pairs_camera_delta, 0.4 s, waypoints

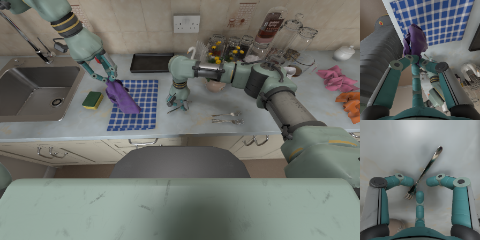R -1 -77 693, 0 50 87, -54 -73 42, 29, tips 0 -23 133, 19 12 133, -20 11 133. L -240 -152 462, 21 49 85, -33 -78 53, 2, tips 0 3 145, 11 -4 148, 0 -12 142. Base. Head 0 60. Camera 1485, 0 -50 -87

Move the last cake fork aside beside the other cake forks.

R: position x=+0 y=+3 z=+5 grip=+1 thumb thumb_x=+0 thumb_y=+0 thumb_z=+1 index index_x=+0 index_y=+0 index_z=+0 middle middle_x=+0 middle_y=+0 middle_z=+0 | L: position x=+0 y=+0 z=+0 grip=+43 thumb thumb_x=+0 thumb_y=-32 thumb_z=-25 index index_x=-42 index_y=+22 index_z=-43 middle middle_x=+24 middle_y=+26 middle_z=-28 | base forward=+0 left=+0 turn_left=+0.0
